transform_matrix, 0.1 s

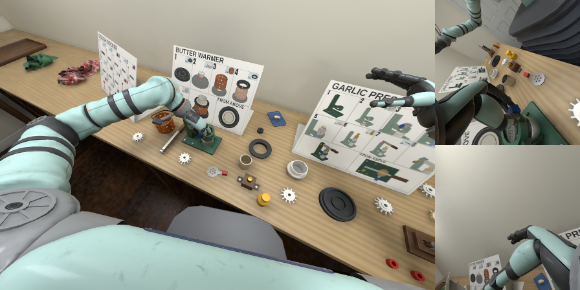R 410 -261 1270, 26 96 -10, 96 -25 11, 81, tips 13 -10 103, 18 89 104, 3 90 105. L 410 141 1020, 19 -3 -98, 25 97 2, 11, tips 14 -26 104, 18 -49 105, 4 -50 105. Base. Camera 85 13 1457, 55 11 -83, 19 -98 -1
right matrix: -0.083 0.962 0.261 0.410 0.121 -0.250 0.961 -0.261 0.989 0.112 -0.096 1.270; gripper: 0.081; thumb: 0.013 -0.010 0.103; index: 0.018 0.089 0.104; middle: 0.003 0.090 0.105
left matrix: -0.951 0.245 0.187 0.410 0.244 0.969 -0.029 0.141 -0.188 0.018 -0.982 1.020; gripper: 0.011; thumb: 0.014 -0.026 0.104; index: 0.018 -0.049 0.105; middle: 0.004 -0.050 0.105
base: 0.000 0.000 0.000

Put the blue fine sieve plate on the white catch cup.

right matrix: -0.084 0.962 0.261 0.410 0.121 -0.250 0.961 -0.261 0.989 0.112 -0.096 1.270
left matrix: -0.950 0.245 0.194 0.410 0.244 0.969 -0.027 0.142 -0.195 0.022 -0.981 1.013; gripper: 0.000; thumb: 0.015 -0.041 0.099; index: 0.017 -0.039 0.101; middle: 0.003 -0.046 0.103
